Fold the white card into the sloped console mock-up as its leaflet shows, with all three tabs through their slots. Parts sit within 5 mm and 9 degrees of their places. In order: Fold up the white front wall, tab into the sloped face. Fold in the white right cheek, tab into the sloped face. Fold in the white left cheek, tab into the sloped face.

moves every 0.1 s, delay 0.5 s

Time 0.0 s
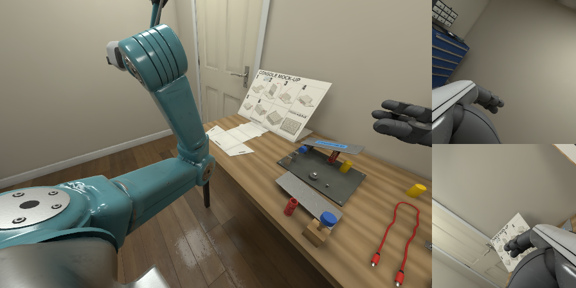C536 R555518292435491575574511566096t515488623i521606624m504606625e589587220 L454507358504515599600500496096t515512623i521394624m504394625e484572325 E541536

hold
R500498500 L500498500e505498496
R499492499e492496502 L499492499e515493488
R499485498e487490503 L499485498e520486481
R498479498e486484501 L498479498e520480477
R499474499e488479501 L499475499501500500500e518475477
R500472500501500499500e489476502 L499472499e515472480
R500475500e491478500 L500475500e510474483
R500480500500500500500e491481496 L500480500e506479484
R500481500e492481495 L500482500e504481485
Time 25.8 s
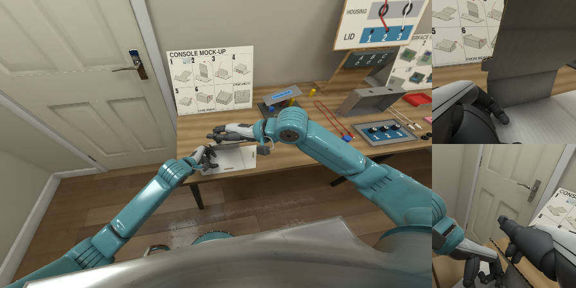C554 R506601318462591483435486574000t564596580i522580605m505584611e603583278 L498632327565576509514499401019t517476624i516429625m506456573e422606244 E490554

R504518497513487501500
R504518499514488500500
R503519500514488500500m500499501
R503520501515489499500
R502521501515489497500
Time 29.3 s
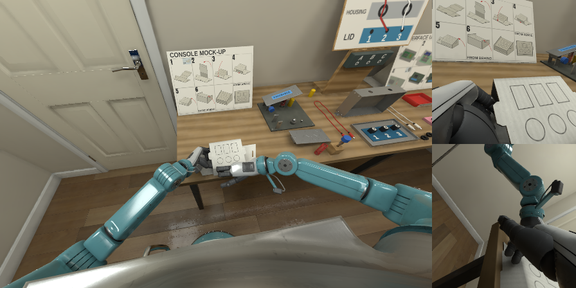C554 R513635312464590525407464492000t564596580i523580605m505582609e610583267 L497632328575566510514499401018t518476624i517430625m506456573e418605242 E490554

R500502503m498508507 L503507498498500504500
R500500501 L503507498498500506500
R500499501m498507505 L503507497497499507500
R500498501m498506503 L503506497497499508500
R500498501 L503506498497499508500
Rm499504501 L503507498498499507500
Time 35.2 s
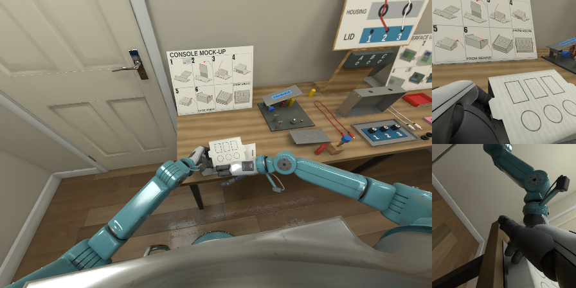C554 R512635313464590525407465493000t564596580i523580605m504584612e610583267 L498632327569571510514500401019t518476624i517429625m506456573e421606243 E490554

L501508498
R501504505
hold
Rm499500503
R500503506
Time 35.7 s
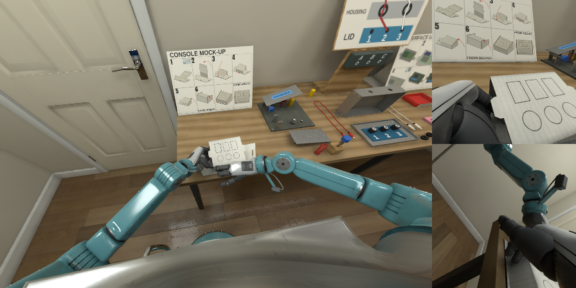C554 R512637314464590525407465493000t564596580i523580605m505584610e609584267 L497632327573567510514499401018t517476624i517429625m506456573e420606242 E490554

R500503508 L501508498498499500500
R500504509 L501508498497499499500
R500504510 L501508498
L501508498497500500500
hold
Rm497502503
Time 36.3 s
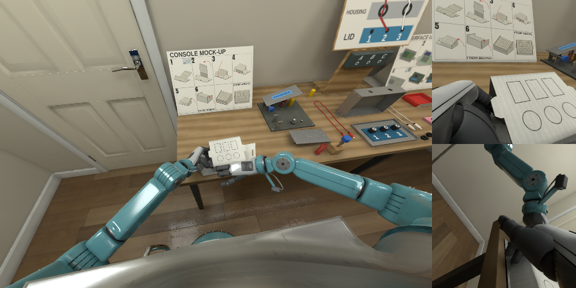C554 R512637314464590525407465493000t564596580i523580605m505584611e609584267 L497632327573567510514499401018t517476624i517429625m506456573e420606242 E490554

hold
hold
hold
R500503508 L501508497499500501500
R500503509
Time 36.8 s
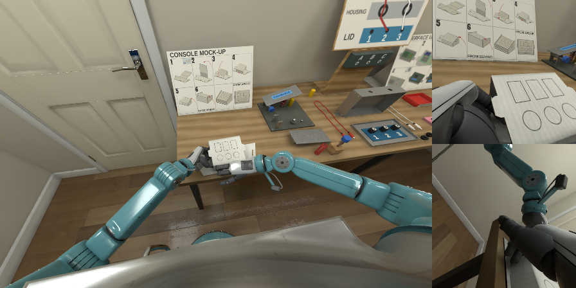C554 R512637315464590525407465492000t564596580i523580605m506584610e608584268 L497632328575566510515497401016t516475624i517430624m506456573e420606242 E490554

R500503510m497502503 L501508496499500500500
R500503510499502498500 L502508496500500500500
R499503509498502499500 L502508495500500500500
R499502509497502499500 L502508495500500499500
R500502510496502498500
